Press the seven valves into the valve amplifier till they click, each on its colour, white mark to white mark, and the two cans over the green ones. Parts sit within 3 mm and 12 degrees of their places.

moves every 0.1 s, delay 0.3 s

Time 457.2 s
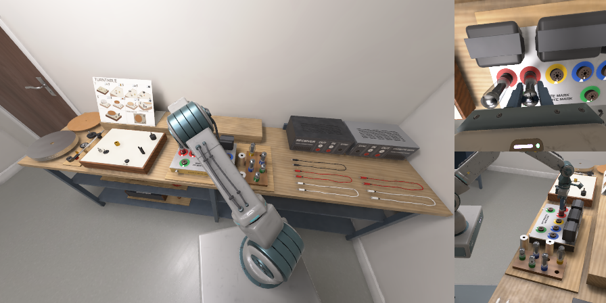C548 R450658403499600500599501487030e477562330 E490548

R501514499
R501509499
R501503499
R501500499
R501497499
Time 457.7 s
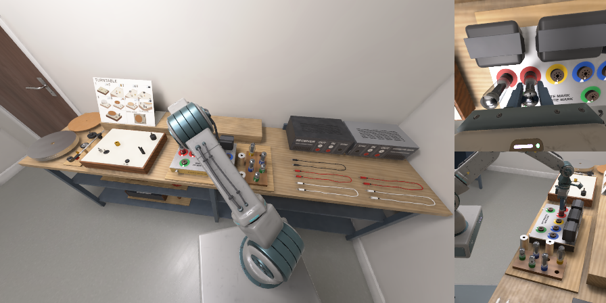C547 R449659404500600500599500486030e476562331 E490548

hold
hold
R501499500500500500500
hold
hold
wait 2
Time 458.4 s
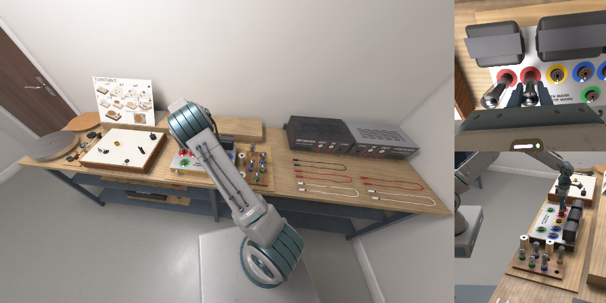C548 R449659403500600500599500487030e477561329 E490548

hold
hold
R500500500
R500500500500500500516
R501499500
R501498499
R501498499499500499500
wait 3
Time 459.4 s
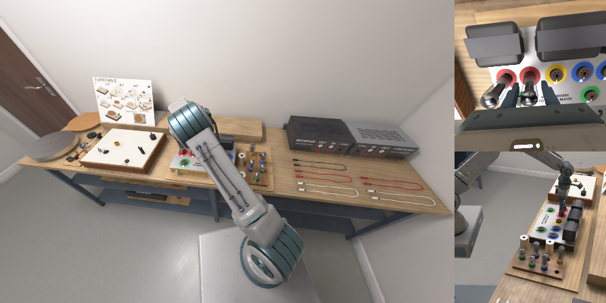C548 R450658403500600500599500487046e477561329 E490548

R500499500
R500491500
R500481500
R500467500
R503461501501500500508
R518466502501502500500
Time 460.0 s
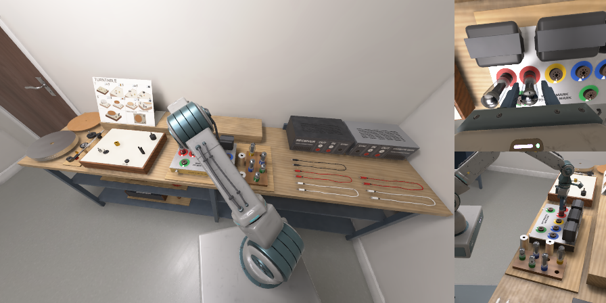C548 R450657403501600499599499487046e477561329 E490548

R536476503500503500500
R550486504500505500500
R556492504500505500500
R559497504500506500500
R560500505500507500500
